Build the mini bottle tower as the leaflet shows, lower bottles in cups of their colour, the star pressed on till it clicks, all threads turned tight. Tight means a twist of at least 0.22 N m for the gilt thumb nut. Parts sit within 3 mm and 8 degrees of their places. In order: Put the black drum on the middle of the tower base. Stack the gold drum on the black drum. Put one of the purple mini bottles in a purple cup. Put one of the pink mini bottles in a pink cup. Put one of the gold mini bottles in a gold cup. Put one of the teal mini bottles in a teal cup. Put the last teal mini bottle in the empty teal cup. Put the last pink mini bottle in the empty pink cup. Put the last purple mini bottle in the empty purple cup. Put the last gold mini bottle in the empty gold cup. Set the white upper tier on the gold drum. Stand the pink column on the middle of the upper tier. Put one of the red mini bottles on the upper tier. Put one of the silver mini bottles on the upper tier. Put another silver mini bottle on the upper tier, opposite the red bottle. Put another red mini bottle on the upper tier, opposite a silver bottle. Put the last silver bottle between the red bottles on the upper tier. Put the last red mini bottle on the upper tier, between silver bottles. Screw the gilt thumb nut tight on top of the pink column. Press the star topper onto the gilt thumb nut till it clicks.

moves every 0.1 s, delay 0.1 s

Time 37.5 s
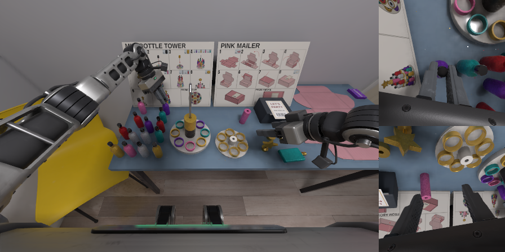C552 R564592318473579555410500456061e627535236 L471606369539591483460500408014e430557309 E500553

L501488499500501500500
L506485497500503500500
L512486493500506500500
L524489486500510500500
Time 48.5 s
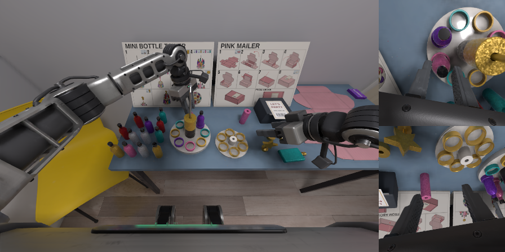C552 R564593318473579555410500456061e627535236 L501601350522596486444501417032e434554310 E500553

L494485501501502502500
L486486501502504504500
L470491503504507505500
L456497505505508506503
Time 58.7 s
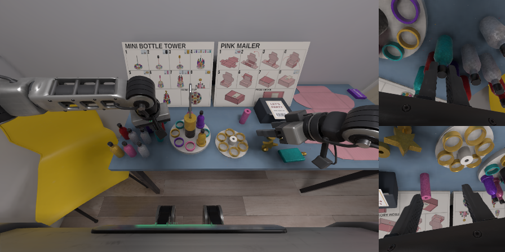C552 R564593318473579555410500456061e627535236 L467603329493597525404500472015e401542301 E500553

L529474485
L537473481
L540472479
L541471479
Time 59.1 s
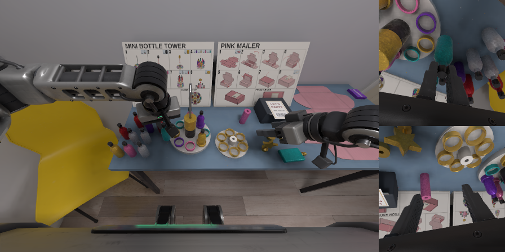C552 R564593318473579555410500456061e627535236 L480591322493597525404500473015e414538309 E500553

L542470482e545477516
L542470487e545471512
Re500501500 L541470500e541464507
L539471514e537468502
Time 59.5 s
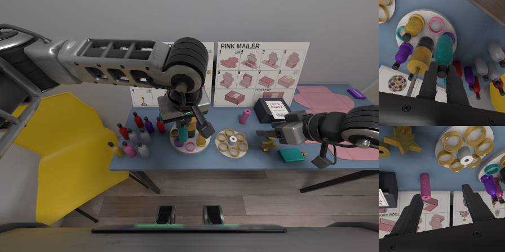C552 R564593318473579555410500456061e627535236 L498580315493597525404500473015e433527313 E500553

L534474528
L529480536
L523496536
L517514530
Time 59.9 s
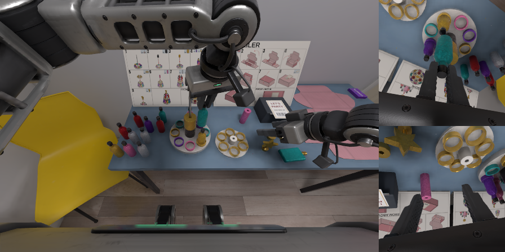C552 R564592318473579555410500456061e627535236 L512568327493597524404500472015e445520313 E500553

L510534519
L504547510
L501551503
L500545501
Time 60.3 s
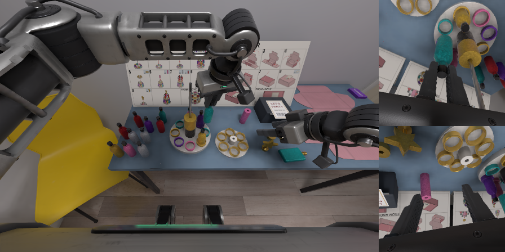C552 R564592318473579555410500456061e627535236 L516583334493597525404500472015e448529314 E500553

L500533500
L499520500
L499509499
hold
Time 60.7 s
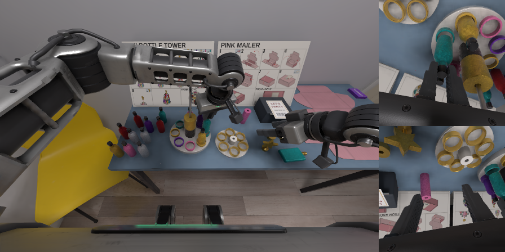C552 R564592318473579555410500456061e627535236 L516596334493597525404500473015e449534314 E500553

hold
L500500500
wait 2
L500502500
L500504500501500500500
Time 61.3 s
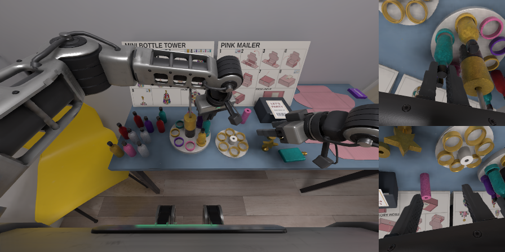C552 R564592318473579555410500456061e627535236 L516597334493597525404500473015e449534314 E500553

L500505499
L500506499
L500508500
L500509500
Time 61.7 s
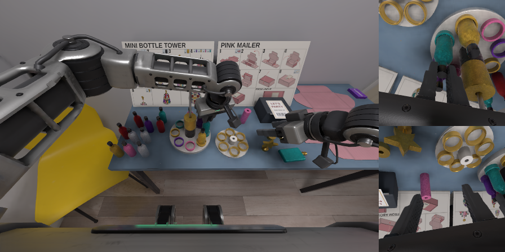C552 R564592318473579555410500456061e627535236 L516599334493596526404500472015e449535314 E500553

L500506500
L500503500500500500517
hold
L500501500
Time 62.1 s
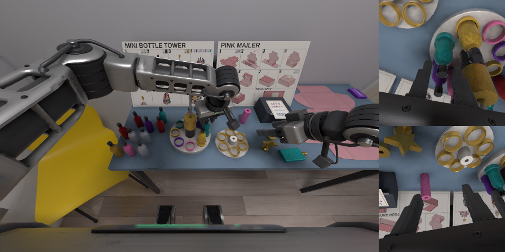C552 R564592318473579555410500456061e627535236 L516601334493596526404500472032e449537314 E500553

hold
L500499500
L500493500
L500485500
L500471500499502500500
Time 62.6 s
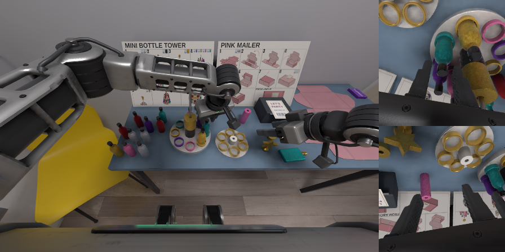C552 R564592318473579555410500456061e627535236 L516599334493596525404500472032e449536314 E500553

L499458498497504500503
L493453494496504499500
L486456488496505499500
L476469480496506499500
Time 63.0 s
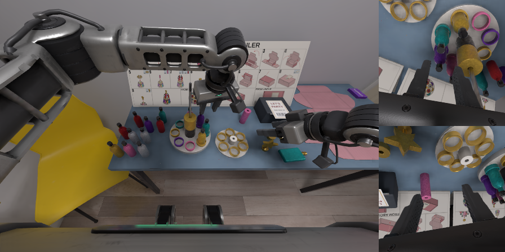C552 R564592318473579555410500456061e627535236 L514582332495597522403500478035e446528314 E500553

L471484475495506499500
L473496478496504500500
L478502483497503500500
L475507484497503500500
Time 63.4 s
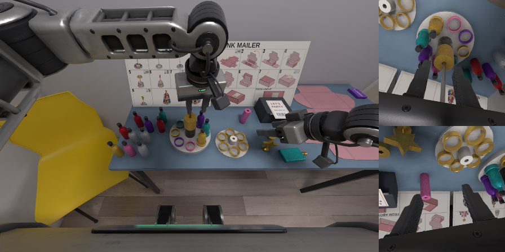C552 R564592318473579555410500456061e627535236 L503576323498598517401500485035e433524313 E500553

L467511486497503500500
L460515498496505500500
L460518513495506500500
L465518528495506500500
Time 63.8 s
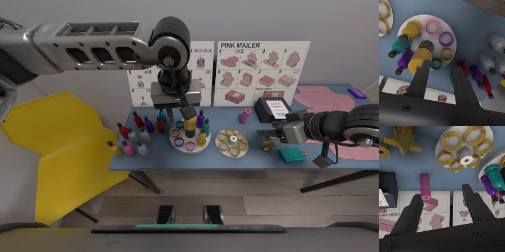C552 R564592318473579555410500456061e627535236 L488581321499599512400500492035e419527311 E500553

L471517540495506500500
L475517545496505500500
L476517546496505500500
L477516545497505500500
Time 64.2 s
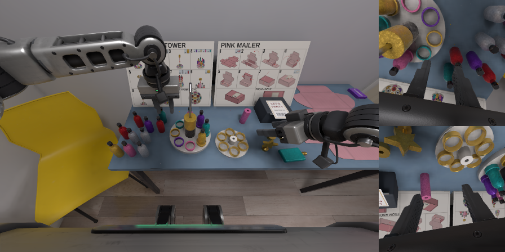C552 R564592318473579555410500456061e627535236 L475589340500600504400500501035e410534307 E500553

L479515542497505500500
L484514533498504501500
L490513522499503500500
L496513510
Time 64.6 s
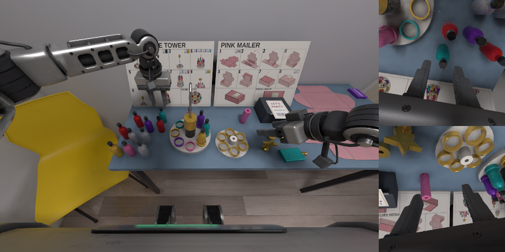C552 R564592318473579555410500456061e627535236 L468595354500600500400500506035e413537308 E500553

L499512503500500500500
L500508500
hold
hold
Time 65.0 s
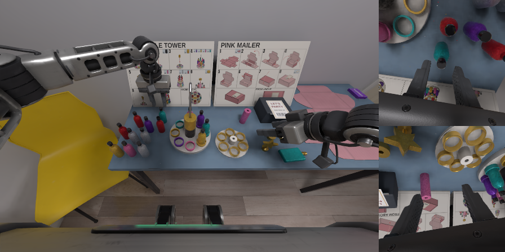C552 R564592318473579555410500456061e627535236 L468599355500600500400500507035e413538308 E500553

hold
L501504500
L501509500
L500514500
L500515501
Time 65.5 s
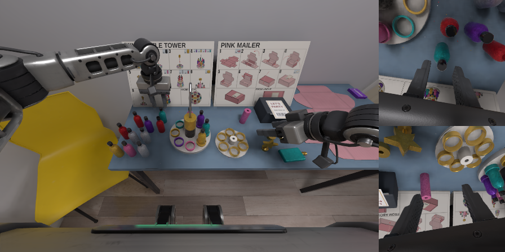C552 R564592318473579555410500456061e627535236 L468601355500600500400500506035e413540308 E500553

L500512500
L500507500
hold
hold
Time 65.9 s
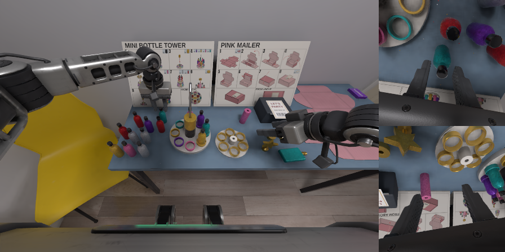C552 R564592318473579555410500456061e627535236 L468606355500600500400500506035e414541308 E500553

L500500500500500500476
hold
hold
L500500500500500500494
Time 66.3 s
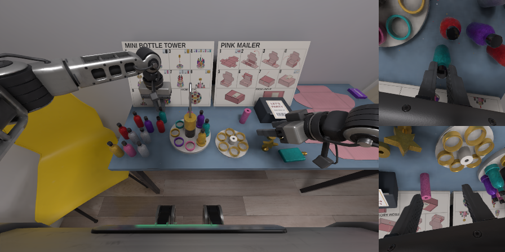C552 R564592318473579555410500456061e627535236 L468606355500600500400500506014e414541308 E500553

L500499500
L500494500
L501489499500500500504
L506484497
L513483494
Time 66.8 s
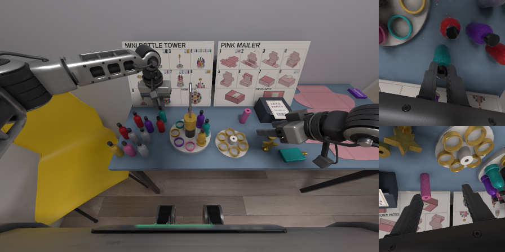C552 R564592318473579555410500456061e627535236 L468603355500600500400500506014e414540308 E500553

L524483490
L533484486
L536486484
L533488484
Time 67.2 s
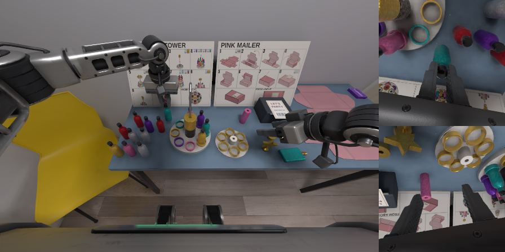C552 R564592318473579555410500456061e627535236 L479596350500600500400500506014e420537311 E500553

L524493489
L515500493
L507506497
L502509499
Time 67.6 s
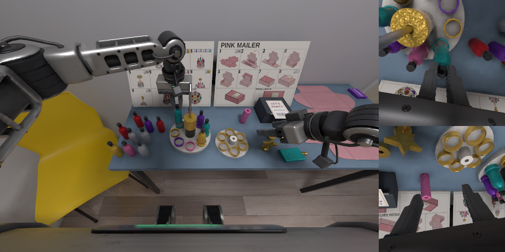C552 R564592318473579555410500456061e627535236 L488594346500600500400500506014e424536312 E500553

L500507500
hold
hold
hold
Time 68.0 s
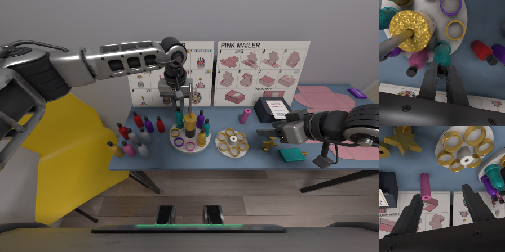C552 R564592318473579555410500456061e627535236 L488596345500600500400500506014e425538312 E500553

L500501500
L499503500
L499505500
L500507500
L500508500
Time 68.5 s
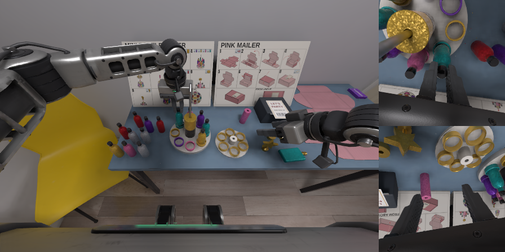C552 R564592318473579555410500456061e627535236 L488598345500600500400500506014e424539312 E500553

L500509500
L500506500
L500504500500500500517
hold
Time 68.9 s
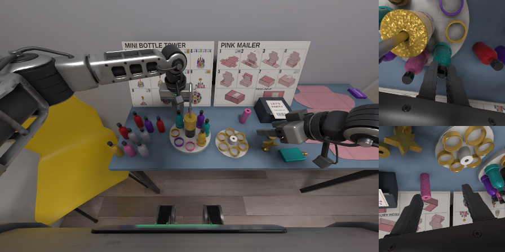C552 R564592318473579555410500456061e627535236 L488601346500600500400500506026e425540312 E500553

hold
hold
L500499500
L500493500
L500486499
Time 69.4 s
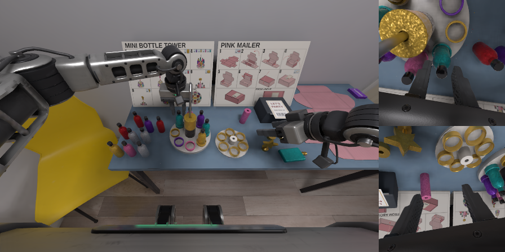C552 R564592318473579555410500456061e627535236 L488600345500600500400500506031e425540312 E500553

L498476498
L493470495500500500503
L483477488
L471489480
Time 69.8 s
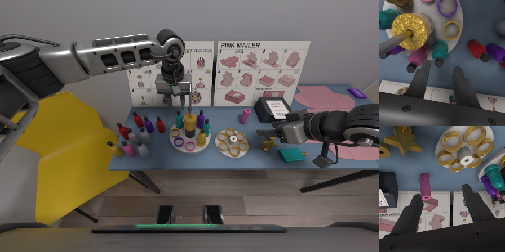C552 R564592318473579555410500456061e627535236 L485590343500600500400500507034e420535311 E500553

L463499474
L459503471
L457506469
L456506469
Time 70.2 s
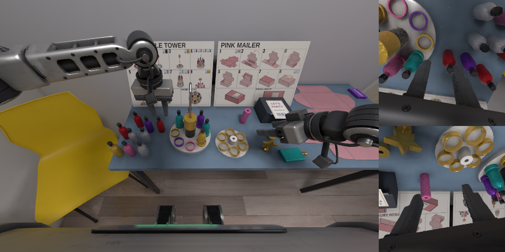C552 R564592318473579555410500456061e627535236 L470590333500600501400500506034e406535305 E500553

L456506469
L457506469
L459506470e465497461
L462506473
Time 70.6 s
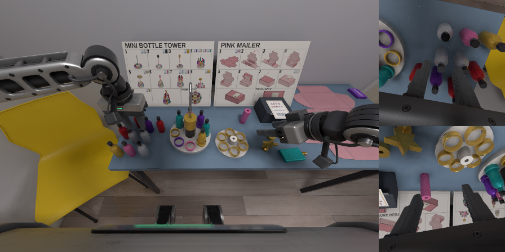C552 R564592318473579555410500456061e627535236 L451593320501600501400501506034e388536291 E500553

L472507480
L483510487
L492511495
L497511499
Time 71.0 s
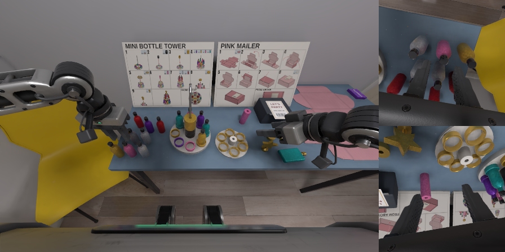C552 R564593318473579555410500456061e627535236 L440597312500600500400500507034e378536278 E500553

L499508500
L500503500
hold
hold
hold
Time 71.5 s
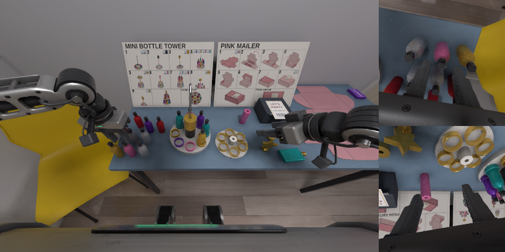C552 R564593318473579555410500456061e627535236 L440599312500600500400500506034e377537277 E500553

L500504500
L500510500
L500514500
L500515500
L500511500
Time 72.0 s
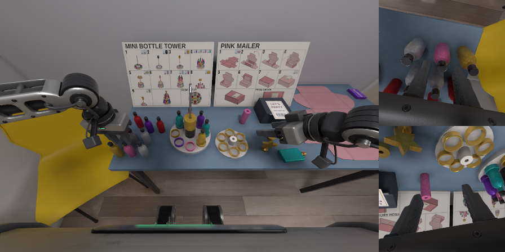C552 R564593318473579555410500456061e627535236 L440604312500600500400500506034e378539277 E500553

L500507500
hold
L500501500
L500500500500501500476
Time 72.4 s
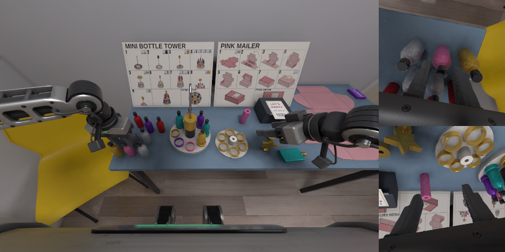C552 R564593318473579555410500456061e627535236 L440607312500600500400500506034e378540277 E500553

hold
hold
L500500500500500500495
L500499500
L500493500500500500495
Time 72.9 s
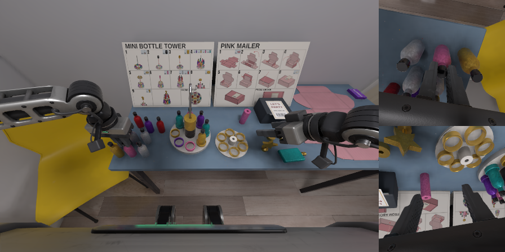C552 R564593318473579555410500456061e627535236 L440607312500600500400500507015e378540277 E500553

L500484500
L500470500
L501457500
L503449501
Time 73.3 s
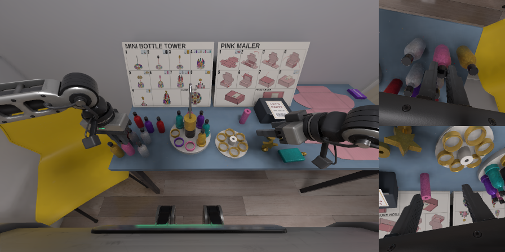C552 R564593318473579555410500456061e627535236 L440597312500600500400500507015e377536277 E500553

Re501500500 L508449501e504480508
L520460502
L533474503
L544493504
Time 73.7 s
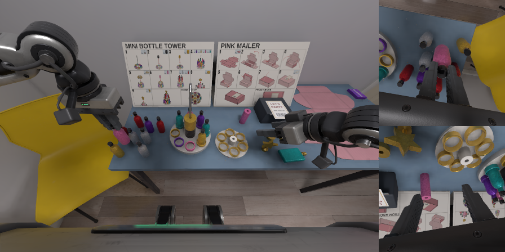C552 R564592318473579555410500456061e627535236 L446578313500600500400500507015e382529285 E500553

L550508505
L552517505
L553518506e544505536
L553518505e546505532
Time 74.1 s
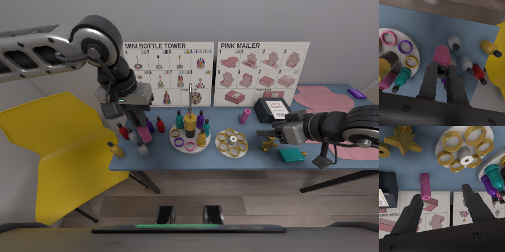C552 R564592318473579555410500456061e627535236 L468581315500600500400500507015e400531301 E500553

L552518505e547507527
L551519505
L549518505
L539516504
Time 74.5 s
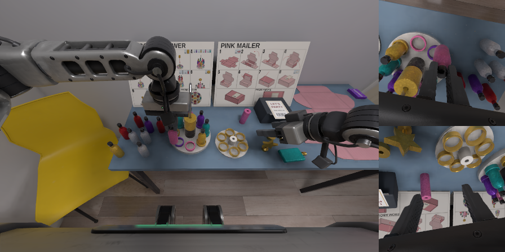C552 R564592318473579555410500456061e627535236 L490589316500600500400500507015e421534311 E500553

L527514502
L513513502
L504512501
L500508500
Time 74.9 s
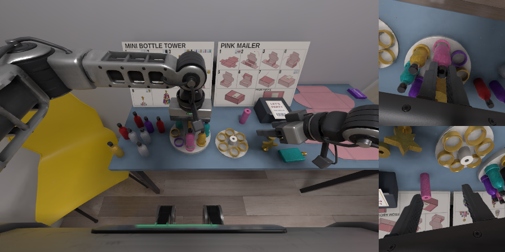C552 R564592318473579555410500456061e627535236 L500595317500600500400500507015e428537313 E500553

hold
hold
hold
L499501500
L499502501
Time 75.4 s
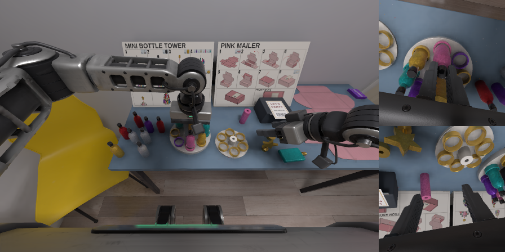C552 R564592318473579555410500456061e627535236 L500597317500600500400500507015e428538313 E500553

L499505500
L500507500
L500508500
L500509500
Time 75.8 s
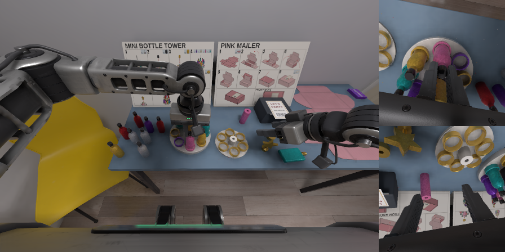C552 R564592318473579555410500456061e627535236 L500600317500600500400500507015e428539313 E500553

L500507500
L500503500500500500517
L500501500
hold
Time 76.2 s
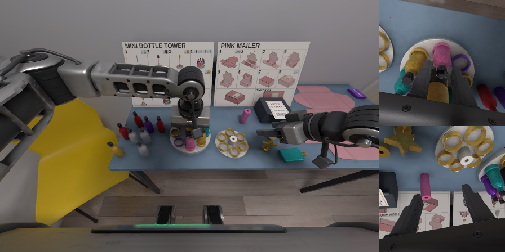C552 R564592318473579555410500456061e627535236 L499602317500600500400500507032e428540312 E500553

hold
L500499500
L500493500
L500485500
L498476499500502500500
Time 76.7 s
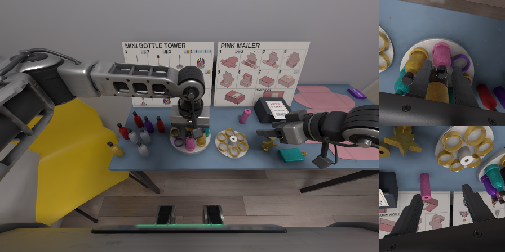C552 R564592318473579555410500456061e627535236 L500601317500600500400500507032e428540312 E500553

L493470497500505500503
L482477492500506500500
L471489489500507500500
L463499498500507500500
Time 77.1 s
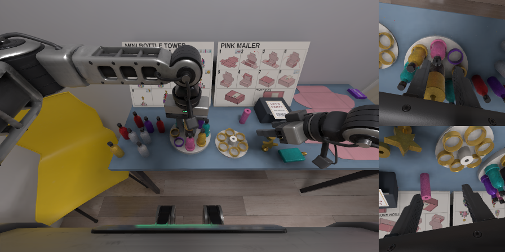C552 R564592318473579555410500456061e627535236 L494590315500600500401500514035e420534311 E500553

L459504511499508500500
L458506523499508501500
L458506532500508501500
L459506535500507500500
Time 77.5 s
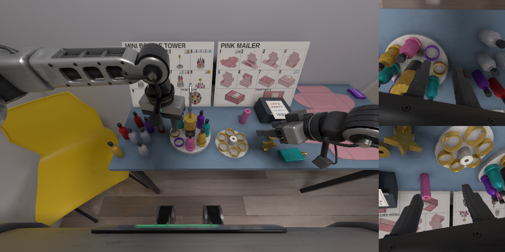C552 R564592318473579555410500456061e627535236 L479591319500600500403500524035e408535306 E500553

L459506535500507500500
L461506534500508500500
L464506531501507501500
L473507522501506501500
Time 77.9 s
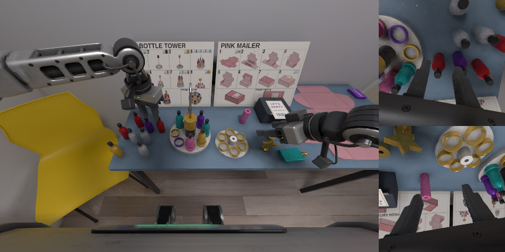C552 R564592318473579555410500456061e627535236 L460594336500600499407501536035e397536299 E500553

L484509514500504500500
L493511507500502500500
L498511502
L500507499
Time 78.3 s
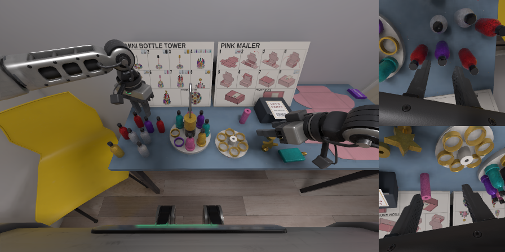C552 R564592318473579555410500456061e627535236 L454598342500600500409500541035e396537299 E500553

hold
hold
L500500500
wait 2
L500505500
